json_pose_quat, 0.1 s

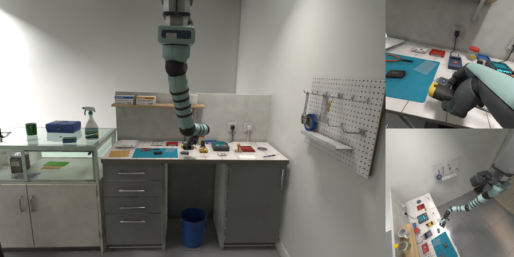R 528 -88 946, 7 43 -90, 99 -16 0, 26, tips 14 26 124, 22 67 125, 5 67 125, -12 42 56, -27 39 52. Base. Camera -1331 -15 1514, 97 -6 -22, -5 -100 3
{"arm": {"position": [0.528, -0.088, 0.946], "rotation": [0.143, -0.743, -0.631, -0.170], "gripper": 0.026, "thumb": [0.014, 0.026, 0.124], "index": [0.022, 0.067, 0.125], "middle": [0.005, 0.067, 0.125], "ring": [-0.012, 0.042, 0.056], "little": [-0.027, 0.039, 0.052]}, "base": [0.000, 0.000, 0.000]}

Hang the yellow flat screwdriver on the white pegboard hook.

{"arm": {"position": [0.526, -0.091, 0.953], "rotation": [0.144, -0.742, -0.632, -0.170], "gripper": 0.012, "thumb": [0.018, 0.055, 0.114], "index": [0.021, 0.051, 0.120], "middle": [0.005, 0.052, 0.119], "little": [-0.027, 0.040, 0.051]}}
